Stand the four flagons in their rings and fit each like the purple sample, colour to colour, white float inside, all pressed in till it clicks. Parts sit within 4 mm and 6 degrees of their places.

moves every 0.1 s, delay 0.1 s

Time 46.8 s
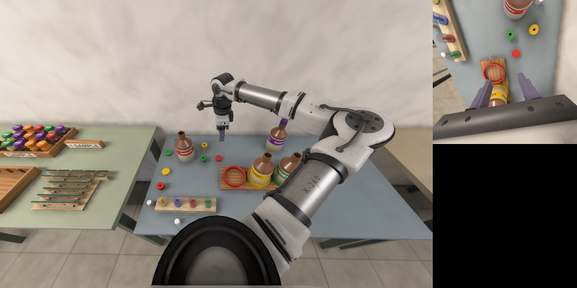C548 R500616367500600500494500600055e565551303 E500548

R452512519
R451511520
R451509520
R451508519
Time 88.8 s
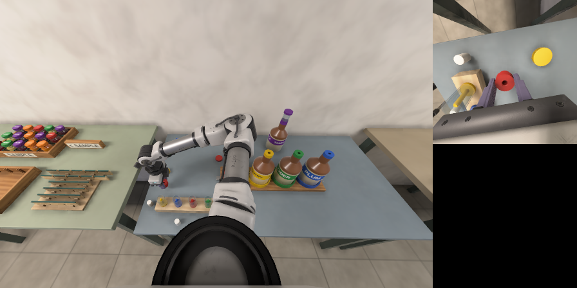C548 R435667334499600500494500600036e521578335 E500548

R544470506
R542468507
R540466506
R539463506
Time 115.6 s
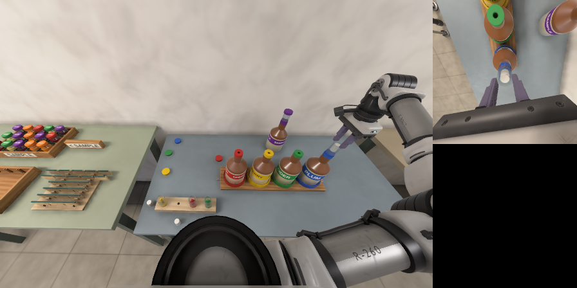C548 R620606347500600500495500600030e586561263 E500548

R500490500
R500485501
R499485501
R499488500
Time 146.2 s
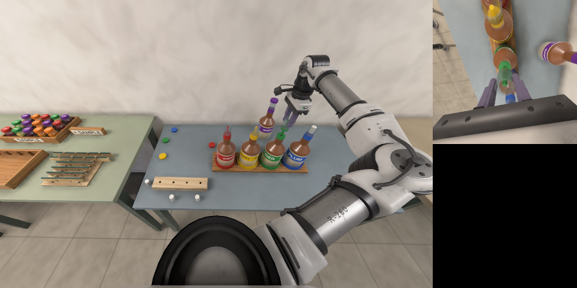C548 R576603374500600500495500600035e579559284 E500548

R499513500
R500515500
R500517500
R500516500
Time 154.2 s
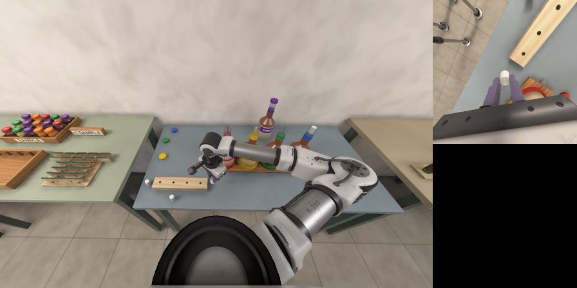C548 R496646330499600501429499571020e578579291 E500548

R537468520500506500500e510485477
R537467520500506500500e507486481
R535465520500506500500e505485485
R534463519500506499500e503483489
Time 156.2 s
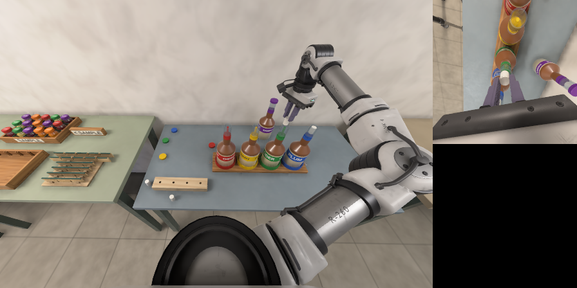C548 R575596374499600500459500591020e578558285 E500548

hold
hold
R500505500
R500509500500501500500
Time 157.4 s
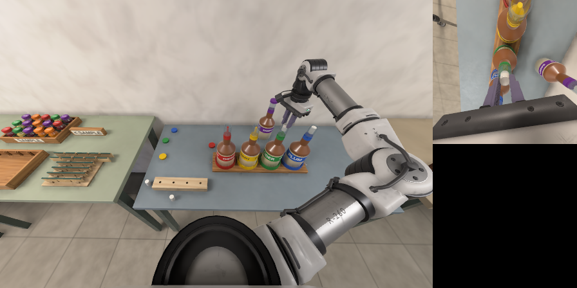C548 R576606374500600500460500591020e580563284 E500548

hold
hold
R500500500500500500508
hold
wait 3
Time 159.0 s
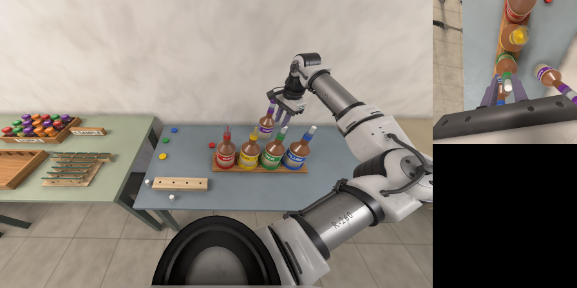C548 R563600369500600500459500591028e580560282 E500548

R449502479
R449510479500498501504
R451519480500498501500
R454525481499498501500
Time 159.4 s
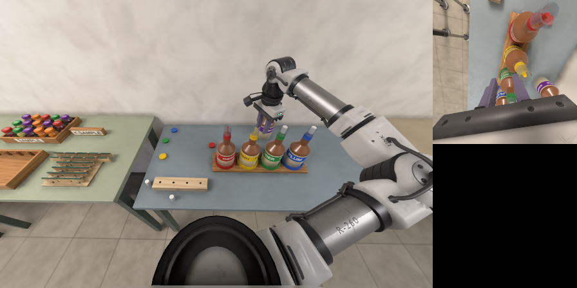C548 R542602360500600501457499591032e581559279 E500548

R456531482499497501500
R458534483500497500503
R459535483500497500500
R460536483500497501500
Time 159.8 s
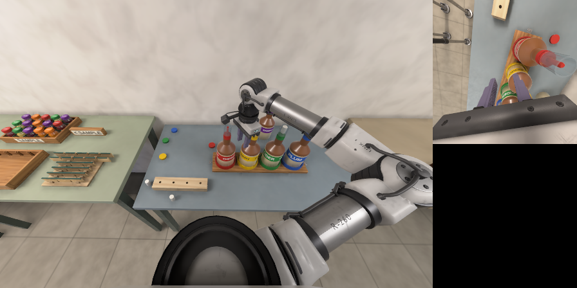C548 R524615352500600500454500589035e581563281 E500548

R460536484500497501500
R460535484500497500500
R459534483500497500500
R458533482500497501503
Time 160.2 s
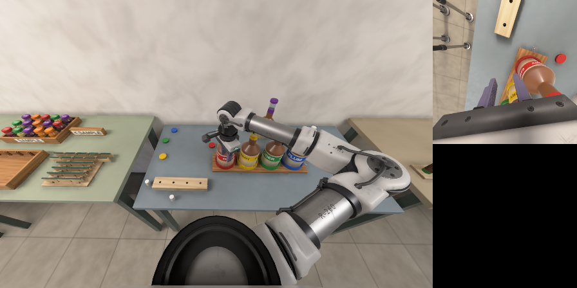C548 R506631345500600500450500587035e579569288 E500548

R458532482500497501500
R457530482500497500500e482520529
R456529482500497500500
R455528481500497500500
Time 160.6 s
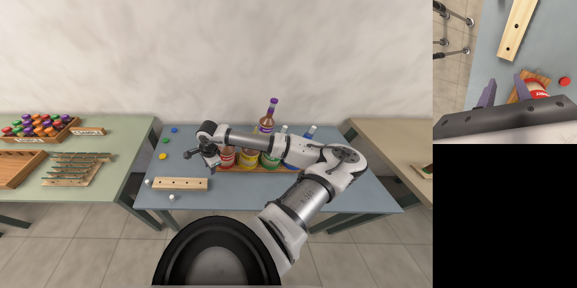C548 R488644337500600500446500584038e573576299 E500548

R454527481500497500500
R453525481500497500500
R453524481500497501500
R453523480500498501500
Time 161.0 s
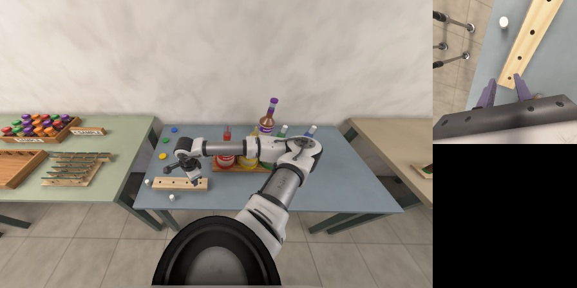C548 R469655329500600500443500582038e560583314 E500548

R453521480e456523527
R454519481500499500500e455523524
R462517484
R473512488
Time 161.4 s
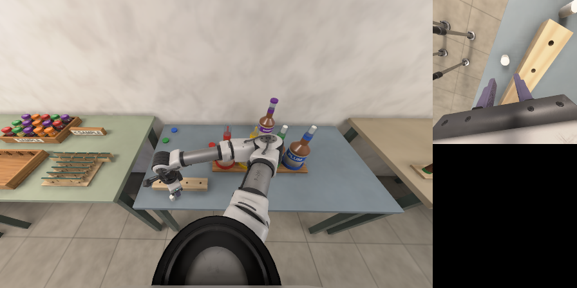C548 R449664321500600500441500581038e541592326 E500548

R486506494
R495502498
hold
hold
R501509501
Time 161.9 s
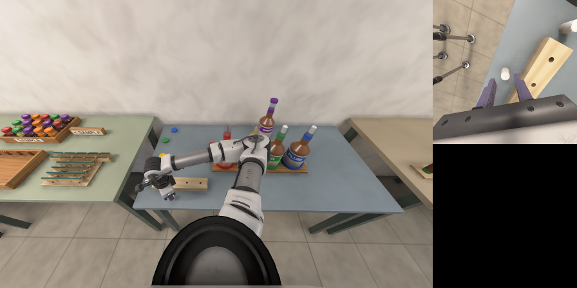C548 R444667318500600500441500581038e533595329 E500548

R501517501
R501516501
R500510501
R500505500
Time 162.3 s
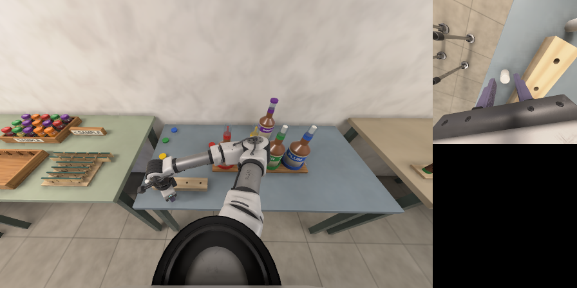C548 R444672319500600500441500581038e533597328 E500548

hold
hold
R500500500500500500479
hold
hold
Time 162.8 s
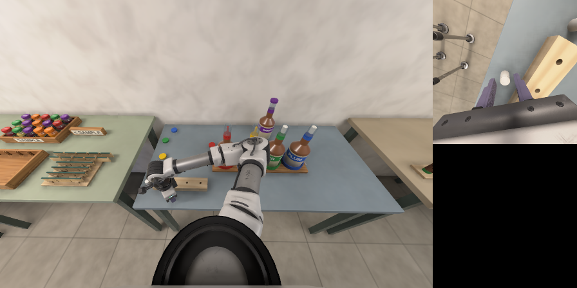C548 R444673319500600500441500581038e533598328 E500548

hold
hold
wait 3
R501487501
R504472502
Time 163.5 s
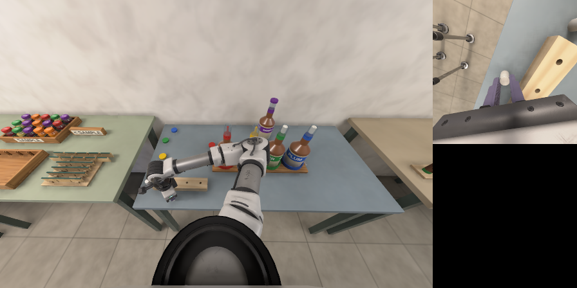C548 R444673319500600500441500581020e533598328 E500548

R514461508e518480496
R525458514
R534460519
R539464522
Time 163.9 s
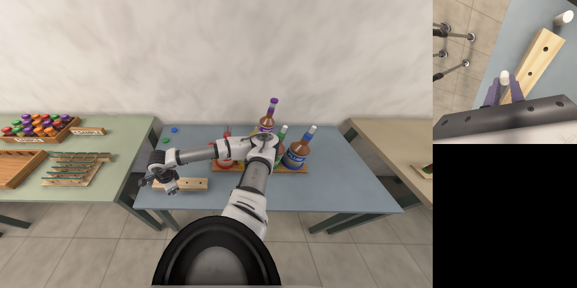C548 R450658322499600500441499581020e540590327 E500548

R541467524
R541468523
R541467523e532483474
R540465523
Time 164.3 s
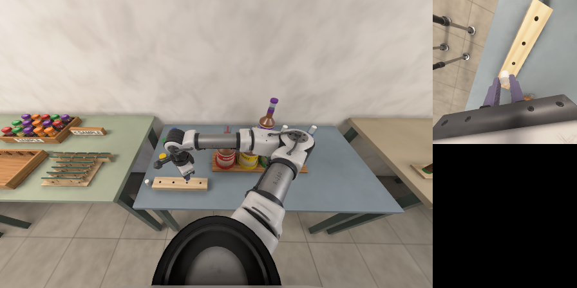C548 R467644331499600500441500581020e556579317 E500548

R538464522
R537462521
R536461520
R535459520
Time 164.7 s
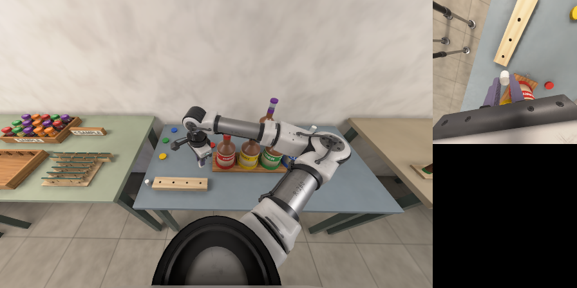C548 R483628341500600500441500581020e567572306 E500548

R535459520
R535459519
R536460519
R538463521e505475484
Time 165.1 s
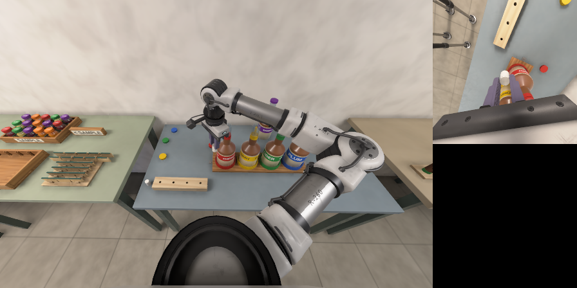C548 R498610349500600500441500581020e572564298 E500548

R541468523e504474484
R544473524e503483488
R547482525e503492491
R549490527e501487491
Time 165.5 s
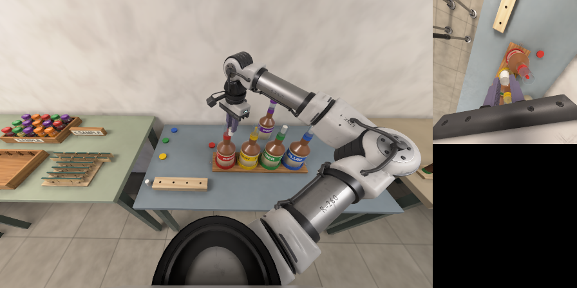C548 R515596359500600500441500581020e574556292 E500548

R550498527e500488493
R548504525
R539509521
R528511515
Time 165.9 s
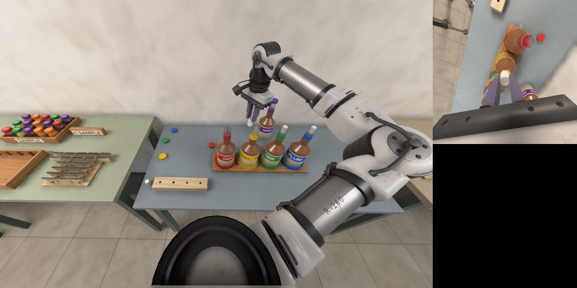C548 R536594370499600500441500581020e575553290 E500548

R514508508
hold
hold
hold
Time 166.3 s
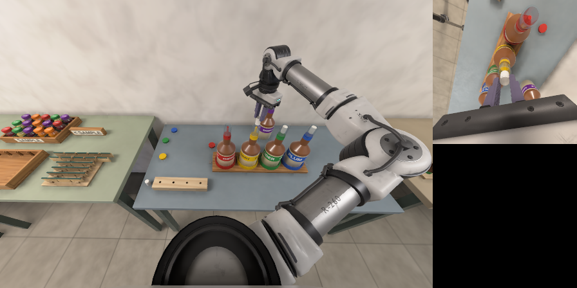C548 R543597374500600500441500581020e575555290 E500548

R500504500
R500508499
R500511499
R499513500
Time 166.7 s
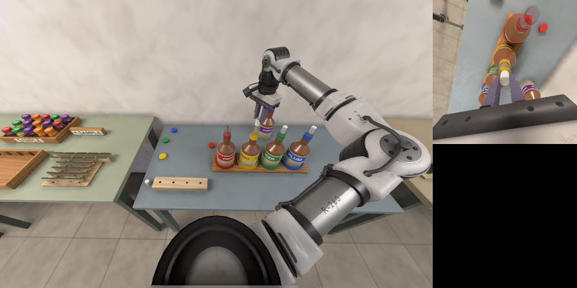C548 R543599374500600500441500581020e575556290 E500548

R499514500
R499513500
R500510500
R500507500
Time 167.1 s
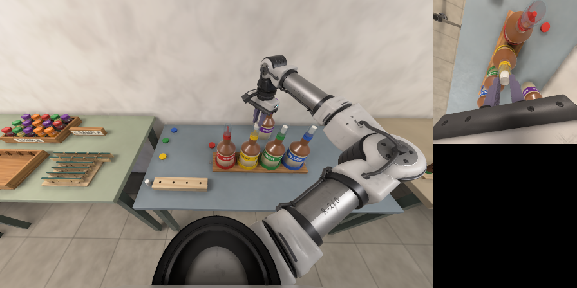C548 R543604374500600500441500581020e576558290 E500548

R500504500
hold
hold
hold
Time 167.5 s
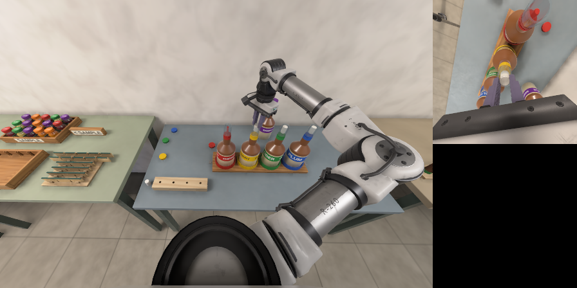C548 R543606374500600500441500581020e576559290 E500548

R500500500500500500508
hold
hold
hold
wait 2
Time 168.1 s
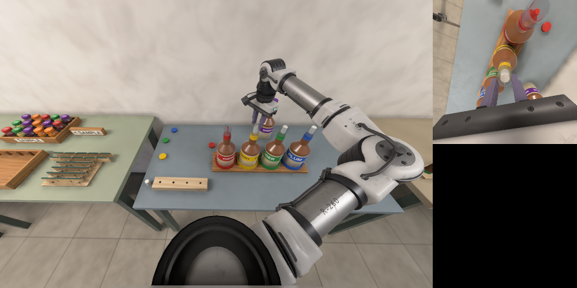C548 R543606374500600500441500581028e576559290 E500548

hold
hold
hold
R496493499
R489486497
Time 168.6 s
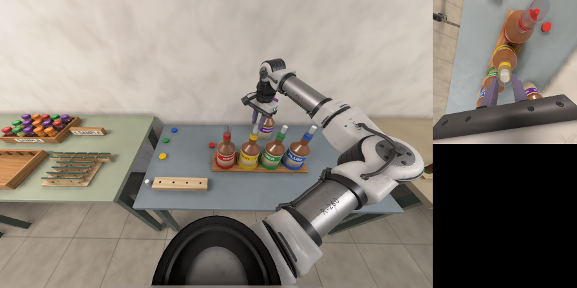C548 R543606374500600500441500581028e576559290 E500548

R474483493
R460485489
R452489487
R448494486500501500503
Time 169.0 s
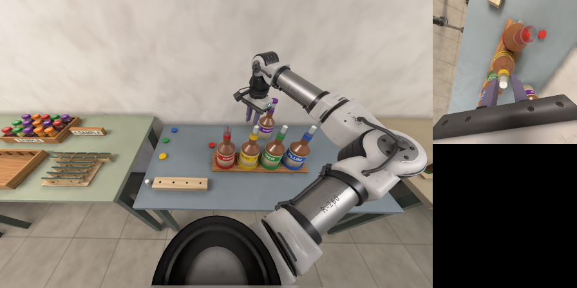C548 R533600371500600500441500581028e574555291 E500548

R447502486500502500500
R448510486500503501504
R450518487500504501500
R453525487500505501500
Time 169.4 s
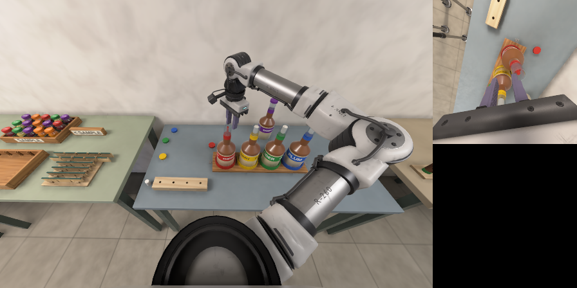C548 R511601365500600501443500582032e570553297 E500548

R455530488500506500500
R457533489500506500503
R458534489500505500500
R458534489500505501500
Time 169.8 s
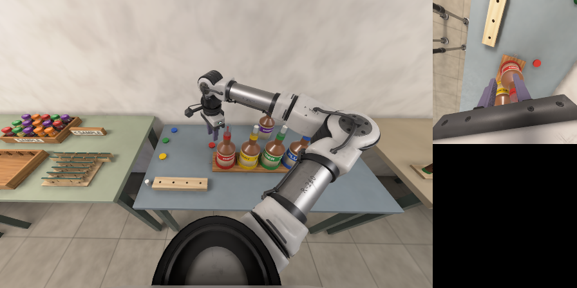C548 R492613360500600501450500587035e564556305 E500548

R458534490500506501500
R458534490500506501500
R457533489500506500500
R456532489500506500503
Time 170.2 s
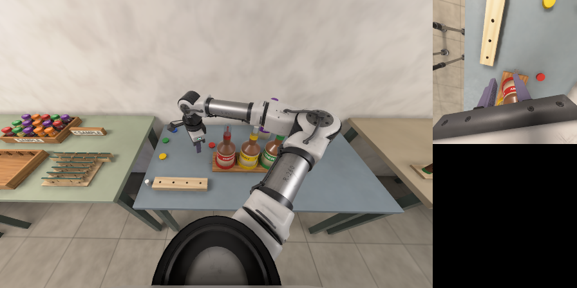C548 R474628355500600500458500591035e555561316 E500548

R456532489500506500500
R455531489500506501500
R455529489500505501500
R454528489500505500500
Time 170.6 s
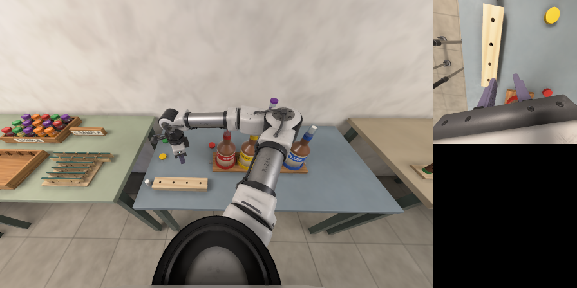C548 R455641350500600500466500594035e541567326 E500548

R453527489500505500500
R453526488501505500500
R453525488501505500500
R452524488500505501500
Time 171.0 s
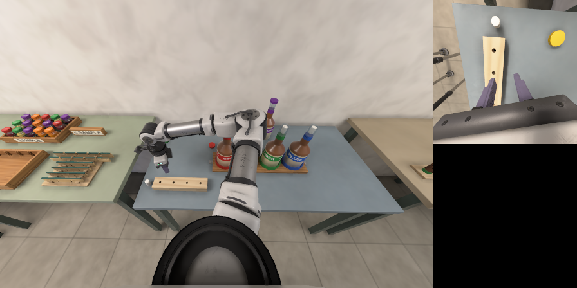C548 R435653345500600500474500596038e523574334 E500548

R451523488
R453522489500502500500
R462518491
R473514493
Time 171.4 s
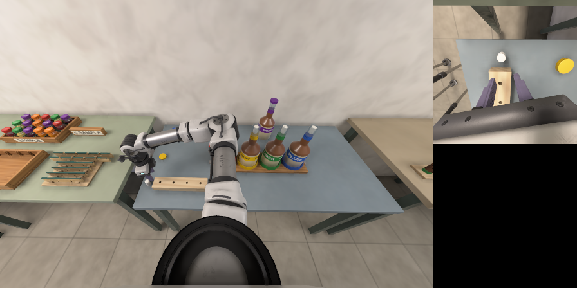C548 R414663340500600500479500598038e502581338 E500548

R486507496
hold
hold
hold
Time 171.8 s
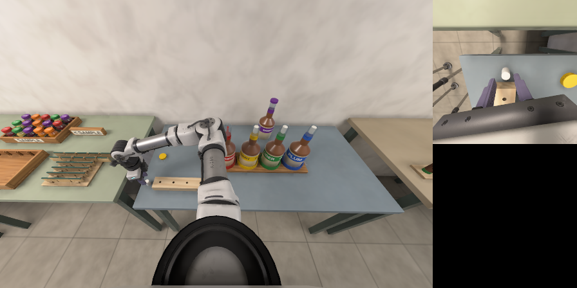C548 R407667338500600500479500598038e495584337 E500548

R500509501
R501517502
R501517501
R500511500
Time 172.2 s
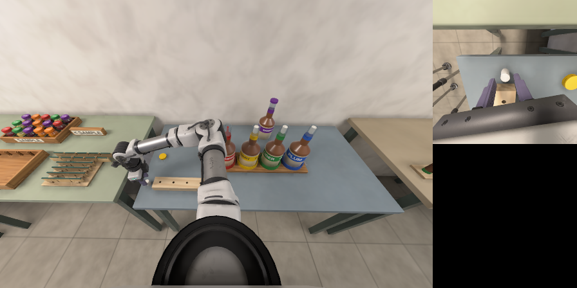C548 R407670339500600500479500598038e494586337 E500548

R500505500
R500501500
hold
R500500500500500500479
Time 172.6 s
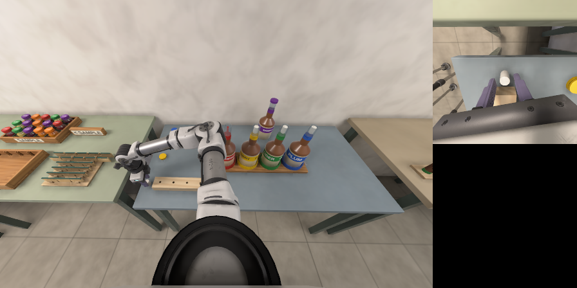C548 R407673339500600500479500598038e494587337 E500548

hold
hold
hold
hold
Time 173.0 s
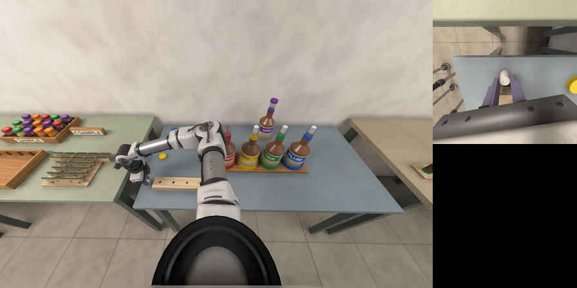C548 R407673339500600500479500598020e494587337 E500548

hold
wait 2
R500487500
R502472501
R510459504
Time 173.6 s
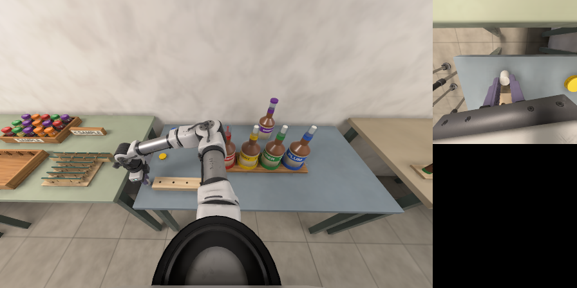C548 R407670339500600500479500598020e494586337 E500548

R520455508500500500500e526478501
R530457512
R537462515
R540463515
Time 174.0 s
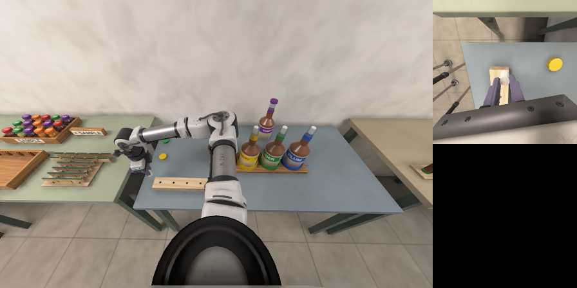C548 R417652343499600500479499598020e504578338 E500548

R540462515
R539461514
R538460513
R537460512
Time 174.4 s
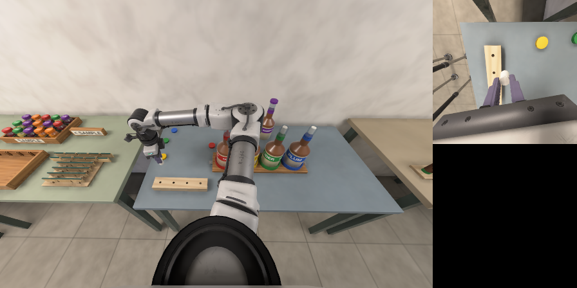C548 R434636349500600500479499598020e521568334 E500548

R537460512
R537460512
R538460513
R540462513
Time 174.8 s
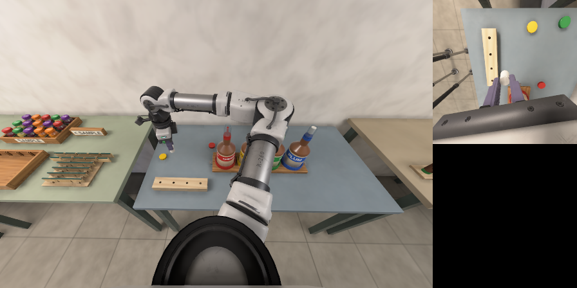C548 R450618354500600500479500598020e535559328 E500548

R542464513
R543467514
R545471515
R548475515
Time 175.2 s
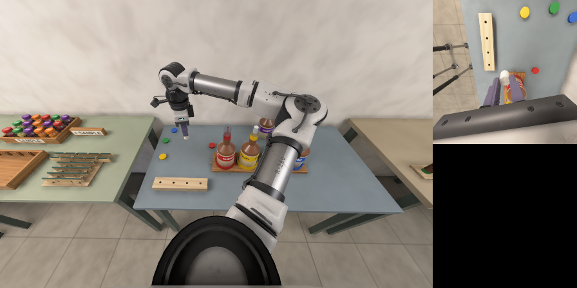C548 R468604360500600500479500598020e547553319 E500548

R550479516
R551484517
R552490517
R553497517
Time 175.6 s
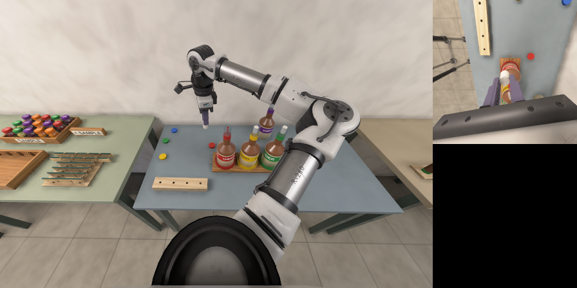C548 R489595367500600500479500598020e557551311 E500548

R551502517
R541507514
R529509510
R515507505
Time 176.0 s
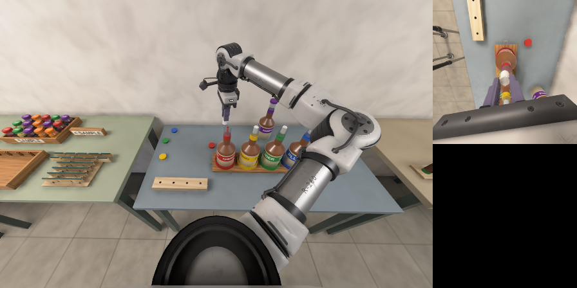C548 R508596374500600500479500598020e564554304 E500548

hold
hold
hold
hold
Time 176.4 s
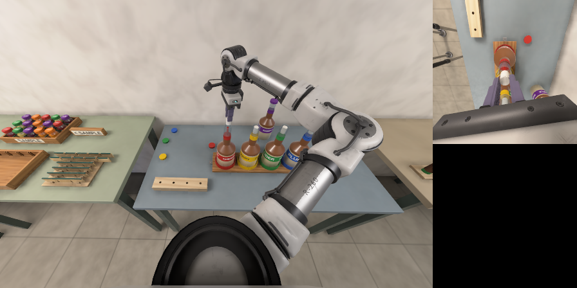C548 R511598374500600500479500598020e566555303 E500548

R500504500
R500508499
R500512499
R499513500
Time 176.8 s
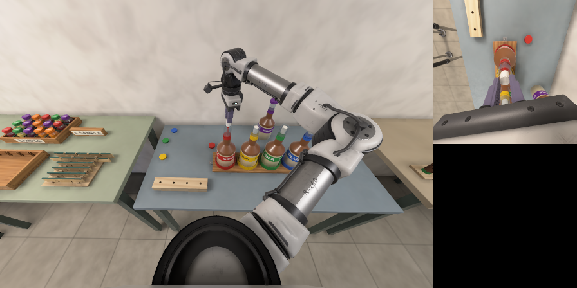C548 R511600374500600500479500598020e566555303 E500548

R499514500e502511501
R500513500
R500510500
R500507500
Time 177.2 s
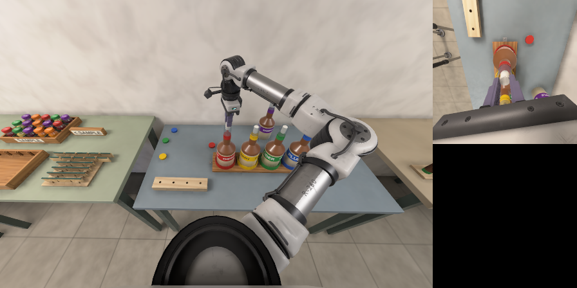C548 R511605374500600500479500598020e567559303 E500548

R500504500
hold
hold
R500500500500500501510
R500500500500500501508
